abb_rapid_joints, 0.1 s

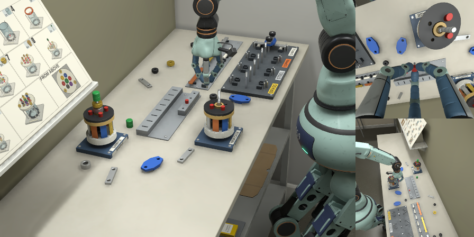R joints 15 5 123 3 44 -33, 354 -99 162, 1 -1 -100, 96 27 0, 7, tips 0 -12 146, 10 5 146, -10 6 146. Torso joints 279. Base. Camera 636 1422 977, -10 -84 -52, -99 15 -4
MoveAbsJ [15.4,5.2,122.6,2.5,44.4,-32.6], vmax, fine, tool0;
g_MoveTo 7.4;
Set_thumb [0.0,-12.0,146.1];
Set_index [9.6,5.4,146.1];
Set_middle [-10.3,6.3,146.2];
Set_torso [279.5];
Set_base [0.0,0.0,0.0];

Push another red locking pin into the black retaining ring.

MoveAbsJ [10.2,-2.1,127.5,1.7,47.2,-29.5], vmax, fine, tool0;
g_MoveTo 0.0;
Set_thumb [0.0,-4.7,142.3];
Set_index [-0.3,-0.6,140.3];
Set_middle [-0.1,0.5,140.5];
Set_base [0.0,-0.2,0.0];
